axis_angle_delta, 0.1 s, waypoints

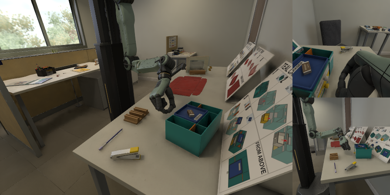R 538 -190 834, 50 -7 -87, -14 -99 0, 0, tips 22 48 129, 25 61 130, 8 54 76, -14 52 68. Base. Camera 832 -624 1154, -64 64 -41, 73 68 -7

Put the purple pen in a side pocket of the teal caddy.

position: -0.3 -0.3 0.1; rotation: 0.08 0.15 -0.99 1.5; gripper: 0.1; thumb: 0.1 0.5 -0.3; index: 0.1 -0.5 -0.3; middle: 0.0 0.0 0.0; ring: 0.0 0.0 0.0
base: 0.0 0.0 0.1
